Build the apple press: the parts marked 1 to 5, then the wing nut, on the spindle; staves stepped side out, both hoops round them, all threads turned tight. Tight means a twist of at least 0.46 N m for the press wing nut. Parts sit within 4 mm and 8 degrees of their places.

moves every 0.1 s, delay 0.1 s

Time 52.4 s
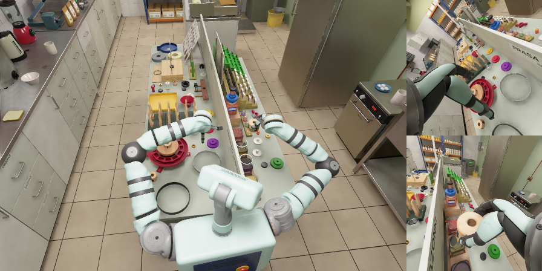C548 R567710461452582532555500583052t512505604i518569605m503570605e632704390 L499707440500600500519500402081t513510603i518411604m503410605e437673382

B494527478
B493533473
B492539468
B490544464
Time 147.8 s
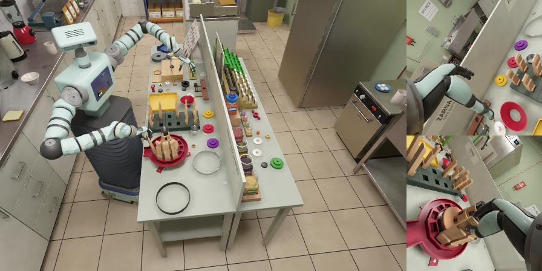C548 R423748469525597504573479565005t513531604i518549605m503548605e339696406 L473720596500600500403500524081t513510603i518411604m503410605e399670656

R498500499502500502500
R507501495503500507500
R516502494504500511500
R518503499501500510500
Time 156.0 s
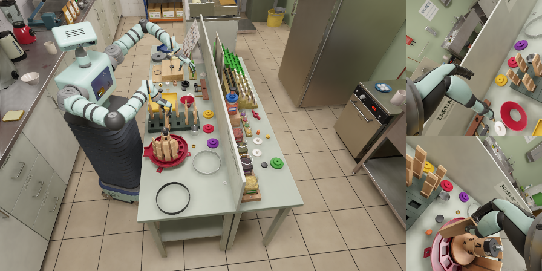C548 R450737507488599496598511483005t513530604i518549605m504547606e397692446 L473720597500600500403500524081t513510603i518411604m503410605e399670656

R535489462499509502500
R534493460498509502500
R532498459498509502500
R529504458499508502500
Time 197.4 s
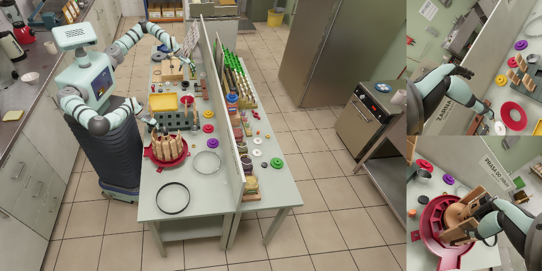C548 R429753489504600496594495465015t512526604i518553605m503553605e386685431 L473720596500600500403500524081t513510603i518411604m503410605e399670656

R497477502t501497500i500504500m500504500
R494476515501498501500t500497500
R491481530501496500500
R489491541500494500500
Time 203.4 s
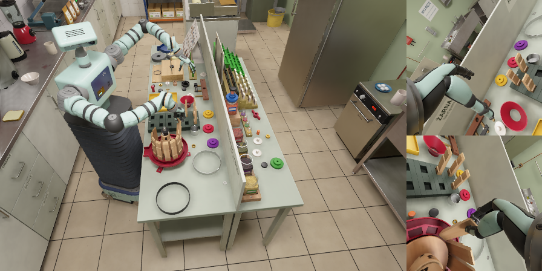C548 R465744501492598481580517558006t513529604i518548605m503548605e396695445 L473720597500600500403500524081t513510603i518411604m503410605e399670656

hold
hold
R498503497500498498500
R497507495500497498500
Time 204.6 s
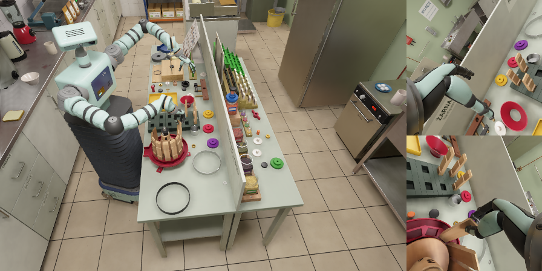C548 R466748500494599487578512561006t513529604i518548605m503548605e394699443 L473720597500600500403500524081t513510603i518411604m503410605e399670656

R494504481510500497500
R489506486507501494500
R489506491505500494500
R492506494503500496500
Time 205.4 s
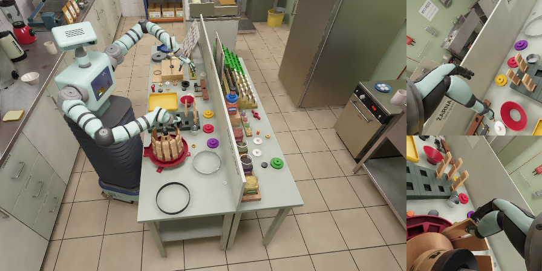C548 R462752493502600501579498562006t513529604i518547605m503548605e386706433 L473720596500600500403500524081t513510603i518411604m503410605e399670656

Rt500509497i499494497m500496498
Rt500503499i500498499m500499499
Rt500499500i500501500m500501500
Rt500499500i500502500m500502500
R499499500t500498500i500502500m500502500
Rt500498500i500503500m500503500
Rt500498500
Ri500503500m500503500
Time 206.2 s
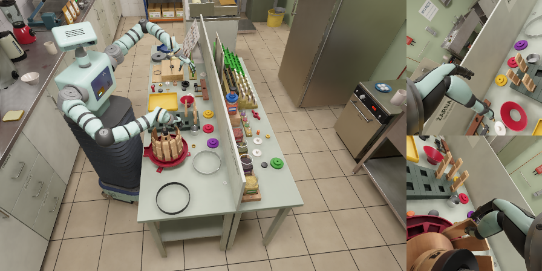C548 R463753493502600501579498562011t513527604i518550605m503550605e386706433 L473720596500600500403500524081t513510603i518411604m503410605e399670656

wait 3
Ri499500500
hold
R498496500t500498500i499502500m500502500 L499499498t500498501i500502501m500503500
R498486500 L501504491500499500500t500492501i500508501m500508500
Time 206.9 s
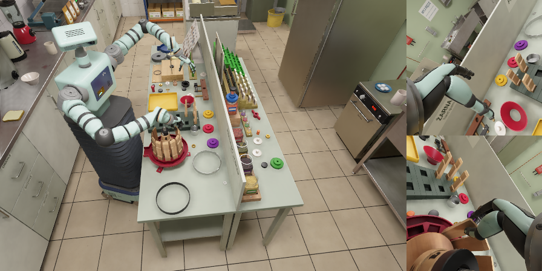C548 R462753493502600501579498562015t513526604i518553605m503553605e386706433 L473720596500600500403500524081t513510603i518411604m503411605e399670656

R498475497 L504511482500497500500t500489501i500511501m500512500
R493469484 L507517473500495500500t500488500i500512500m500512500
R487468470500501500500 L510521465500493500500t500488500i500511500m500512500
R482471460500502500500 L510523460500492499500t500488500i500511500m500512500
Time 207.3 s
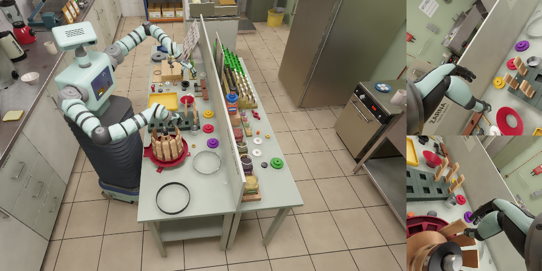C548 R460740487502600500579498561019t512524604i517555605m503555605e382699428 L477727586499600500401499516059t513497604i518425605m503425605e409673649

R480475455500503500500 L510523459500491499500t500487500i500512500m500512500
R478478453500503501500 L511524460500491499500t500487500i500511500m500512500
R477480453500503501500 L511524461500491499500t500489500i500511500m500511500
R475482454 L511525462500490499500t500495500i500505500m500505500
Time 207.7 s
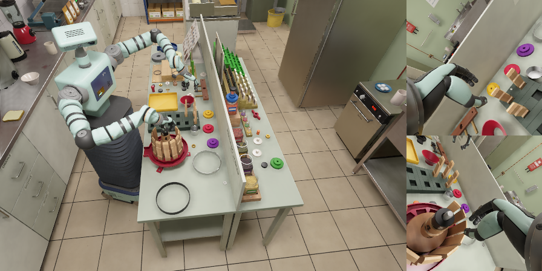C548 R452731467502600501582498558019t512524604i517555605m503555605e369693417 L483739568499600500400499503031t513482605i518439606m504439605e423680633

R473484455500503501500 L511526464500491499500t500497500i500505500m500504500
R473485455500503501500 L510526466500492499500t500501500i500502500m500501500
R473485454499503501500 L508525471500494499500t500495499i500505499m500503499
R473485455499503501500 L505520481500496500500t500498500i500501500m500501500
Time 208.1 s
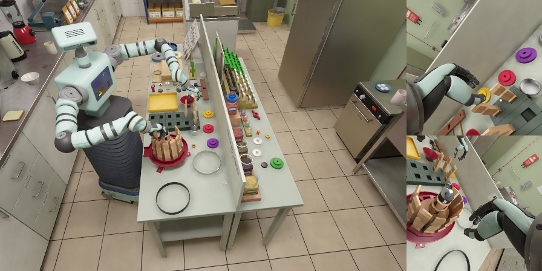C548 R441725446502600500584499554019t512524604i517555605m503555605e352687409 L488751553500600501400500491024t513480604i518444605m504443605e431687616

R475486459 L503514490499497500500t500494499i500504499m500502499
R480488468500501501500 L501507497t500500501i500499500m500500501
R486491478 L499501501500500499500t500501500
R492495490 L499499502
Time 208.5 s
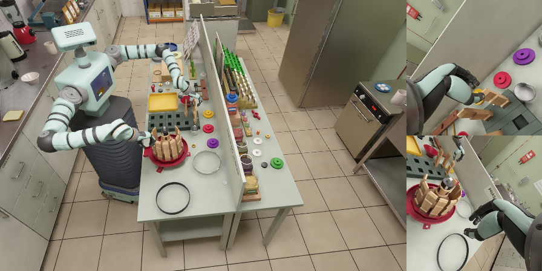C548 R432720431501600500585499553019t512524604i517555605m503555605e341683407 L488755550500600500401500488021t513477605i518445605m504443606e432690612

R498497498499501500500 Lt500501500
R500498501 Li500499500m500500499
R500499502500500500500
hold
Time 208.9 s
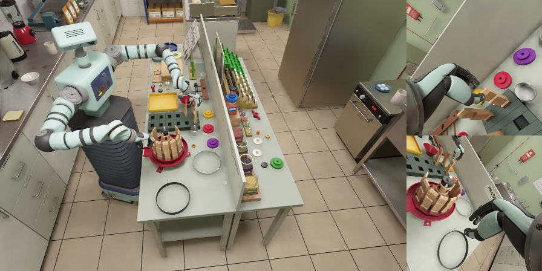C548 R432720430501600500585500552019t512524604i517555605m503555605e341683407 L489755550500600500401500488022t513478605i518444605m504444605e432690612

hold
R498498501
hold
hold
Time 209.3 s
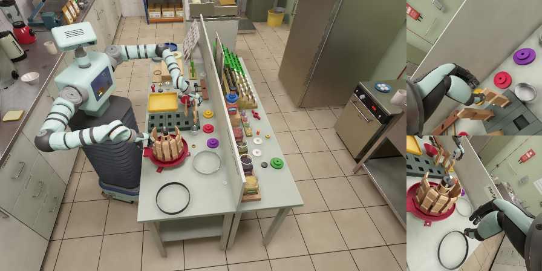C548 R432720430501600500585499552019t512524604i517555605m503555605e341683407 L489755550500600500401500488022t513478605i518443605m504443605e432690612

L500499502
hold
L499498502
Le501497497
hold
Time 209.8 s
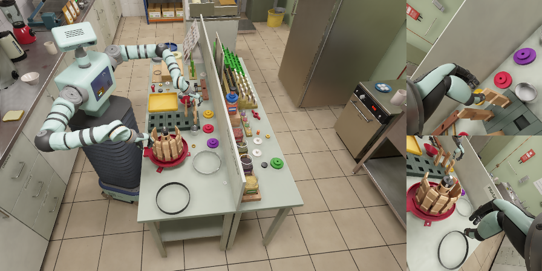C548 R432720430501600500585499552019t512524604i517555605m503555605e341683407 L489755550500600500401500488022t513478605i518443605m504443605e432690612

L499505502
L500514503
L501521504t500495500i500504500m500504500
L500522503
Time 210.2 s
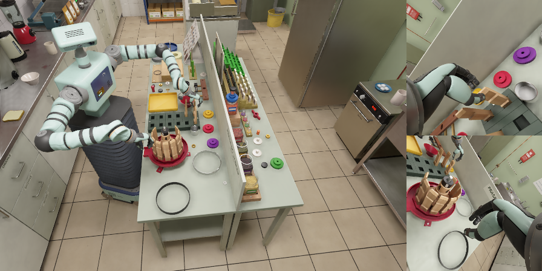C548 R432720430501600500585499552019t512524604i517555605m503555605e341683407 L489758551500600500401500488022t513478605i518443605m504443605e432691612

L499516502t500495500i500504500m500504500
L499506501t500495500i500504500m500504500
Lt500495500i500504500m500504500
Lt500495500i500504500m500504500
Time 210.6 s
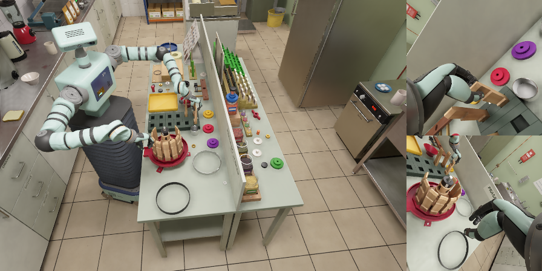C548 R432720430501600500585499552019t512524604i517555605m503555605e341683407 L489765551500600500401500488011t513472605i518448605m504449605e432696611

Lt500495500i500505500m500504500
Lt500498499i500501500m499500500
Lt500493497i500503498m500501499
Lt501488495i499506497m500502498
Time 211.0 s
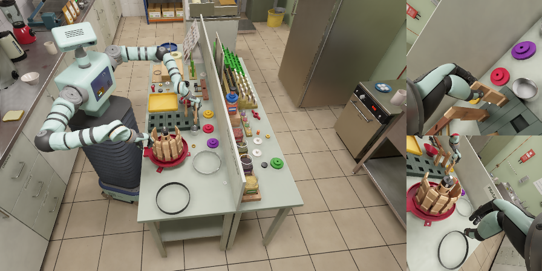C548 R432720430501600500585499552019t512524604i517555605m503555605e341683407 L489765551500600500401500488008t513471605i518450606m503450605e432696611

Lt501486495i499508497m501504498
L499493501
L499483501
L499474501t501488496
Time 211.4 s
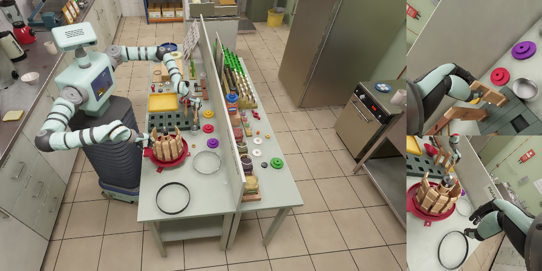C548 R432720430501600500585499552019t512524604i517555605m503555605e341683407 L489763551500600500401500488006t513469604i517450605m504450605e432694612

L499468501
L492469497500503499500
L479475488499508498500
L469481482499512498500
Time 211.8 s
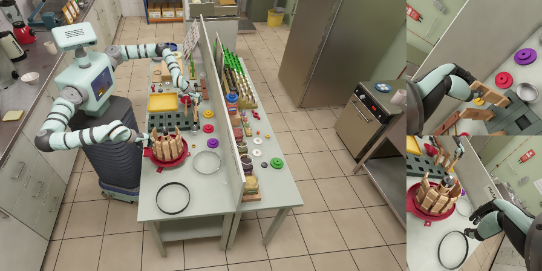C548 R432720430501600500585499552019t512524604i517555605m503555605e341683407 L487751550501600500400501492006t513469604i517450605m504450605e431687614

L464485478498516498500e499491503
L463488478498517498500e499492502
L464490479498518498500
L466491479497518498500
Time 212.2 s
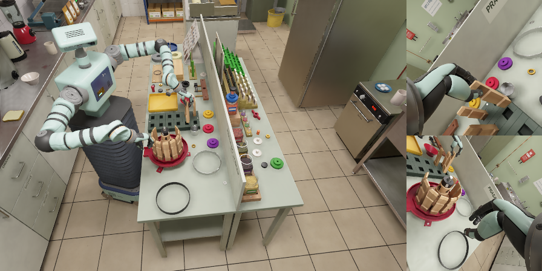C548 R432720430501600500585499552019t512524604i517555605m503555605e341683407 L472745540505600497401505515006t513469604i517450605m504450605e431684616

L468492480497518499500
L469493480497518499500
L470494479496517499500
L471495479496517499500
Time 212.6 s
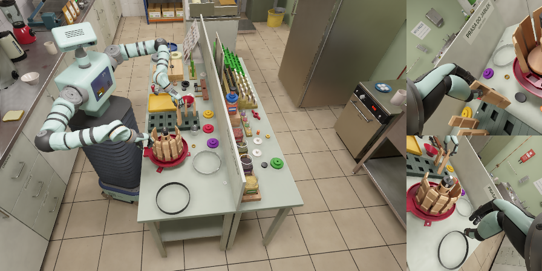C548 R432720430501600500585499552019t512524604i517555605m503555605e341683407 L458743530506599491409509541006t513469604i517450605m504450605e431685616

L470495478497518499500
L469495477497518499500
L468496475496518499500
L469498473496517500500e503505484
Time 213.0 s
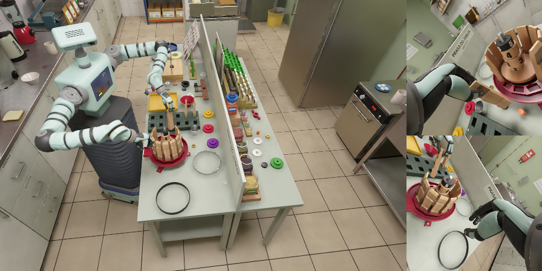C548 R432720430501600500585499552019t512524604i517555605m503555605e341683407 L447741520505599486421513561006t513468604i517450605m504450605e431686614

L470501472496515500500e503506479
L477504475497512500500
L487508483498508500500
L496507491499505500500
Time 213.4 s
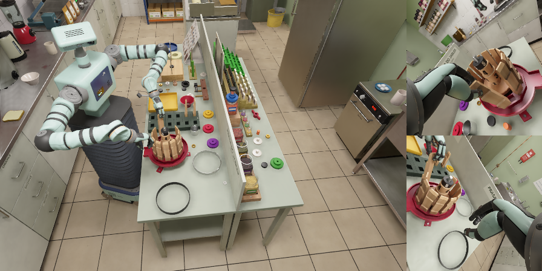C548 R432720430501600500585499552019t512524604i517555605m503555605e341683407 L435743506502598480438517577006t513468604i517450605m504450605e433690605

L499502497
hold
hold
hold
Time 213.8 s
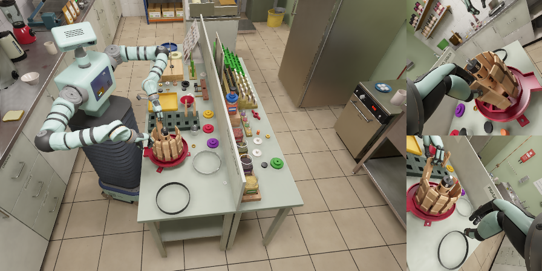C548 R432720430501600500585499552019t512524604i517555605m503555605e341683407 L434744504501598480441517579006t513468604i517450605m504450605e433691604

hold
hold
hold
hold
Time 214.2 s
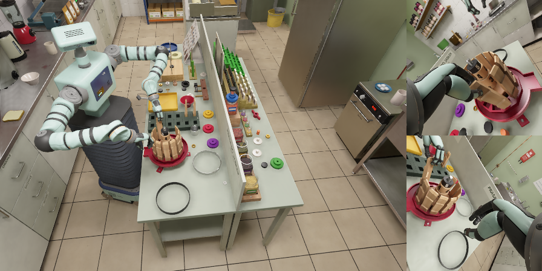C548 R432720430501600500585499552019t512524604i517555605m503555605e341683407 L434744504501598480441517579006t513468604i517450605m504450605e433691604

hold
L498504500496502499500
L497509500494503497500
L498507501496502498500
L499503501
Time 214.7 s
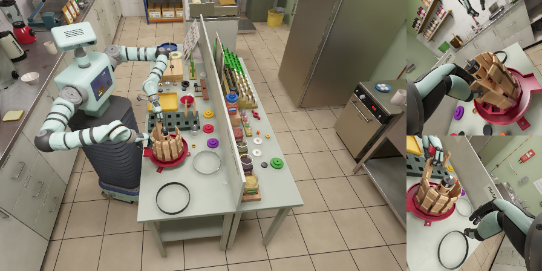C548 R432720430501600500585499552019t512524604i517555605m503555605e341683407 L434747504503597475443522579006t513468604i517450605m504450605e433696606

L500501504
L500500506
L499500505501500499500
L498500502503500498500
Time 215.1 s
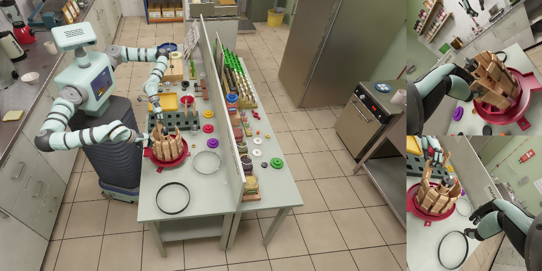C548 R432720430501600500585499552019t512524604i517555605m503555605e341683407 L434748505503597475443523579006t513468604i517450605m504450605e432697607

L495500493507500497500
L493502485511500496500
L497504483511500499500
L503505486509499503500
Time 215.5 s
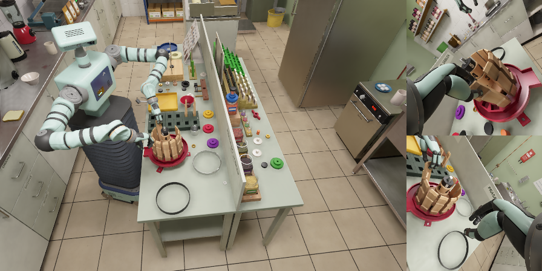C548 R432720430501600500585500552019t512524604i517555605m503555605e341683407 L433750501507599486444515582006t513468604i517450605m504450605e433693596

L505505490506500504500t501489496i500509497m500505498
L503505495503500503500
L501502499501500501500
hold
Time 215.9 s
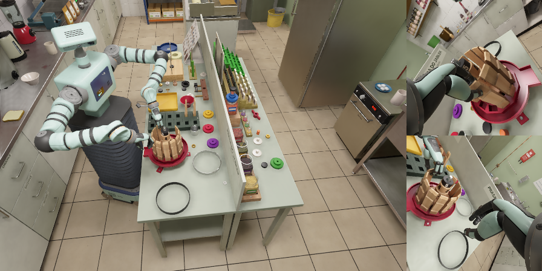C548 R432720430501600500585499552019t512524604i517555605m503555605e341683407 L435753497502600494443506582006t513469604i518451605m504450605e433692590

hold
hold
L499499501t501491498i500506498m500503499
Lt500497499i500502499m500501499
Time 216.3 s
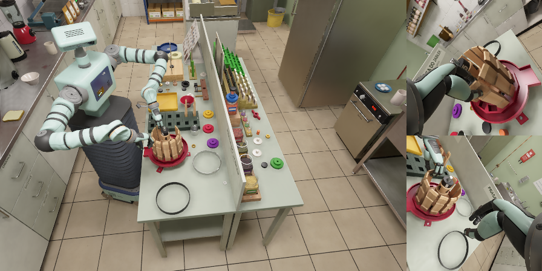C548 R432720430501600500585499552019t512524604i517555605m503555605e341683407 L435753497502600495443506582006t513469604i518451605m504451605e433692590

Lt500501500i500499500m500499500
Li500499500m500499500
Lt500502500i500498500m500498500
Lt500502500i500498500m500497500
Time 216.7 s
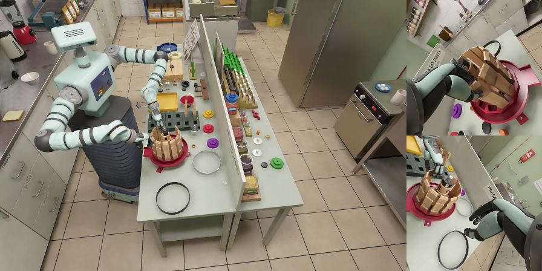C548 R432720430501600500585499552019t512524604i517555605m503555605e341683407 L435753497502600494443506582010t513471605i518449605m504449605e433692590

Li500498500m500498500
Lt500502500m500499500
Lt500502500
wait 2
L499487502t500503500i500498500m500498500
